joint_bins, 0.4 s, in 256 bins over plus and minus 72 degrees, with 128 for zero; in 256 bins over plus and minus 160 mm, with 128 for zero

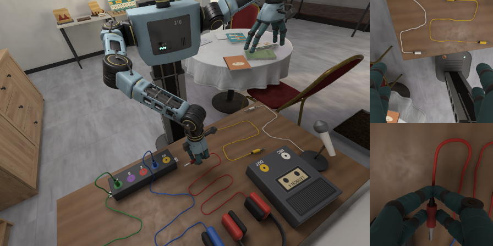R joints 84 11 -110 57 99 -68 33, 564 -72 75, -1 4 -100, 98 20 0, 0, tips 19 -2 131, 19 7 132, -19 12 131, -19 -12 130. L joints 146 62 -122 109 119 -100 133, 406 283 399, 0 0 -100, 0 -100 0, 112, tips 19 66 131, 19 -66 131, -19 -66 131, -19 66 131. Torso joints 732. Base. Camera 943 -217 661, -70 20 -69, 35 93 -9

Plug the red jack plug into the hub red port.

127 132 130 132 128 134 130 0 128 128 128 128 128 128 128 128 128 128 128 128 128 128 128 128 128 128 128 255 128 128 128 128 128 128 128 128 128 128 128 128 128 128 128 128
